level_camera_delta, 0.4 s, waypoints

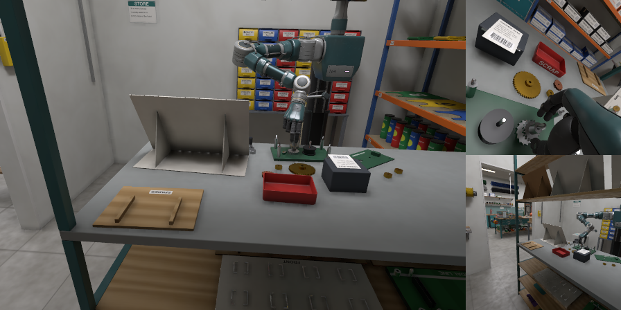R 267 373 1078, -3 100 0, -34 -1 -94, 35, tips 14 22 125, 24 72 126, 7 72 125, -10 40 66, -21 39 60. Base. Camera 455, 1 39 92, 100 -2 0

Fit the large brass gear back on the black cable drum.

R500461500500500500500t500500500i500500500m500500500r500500500l500500500 B500500500
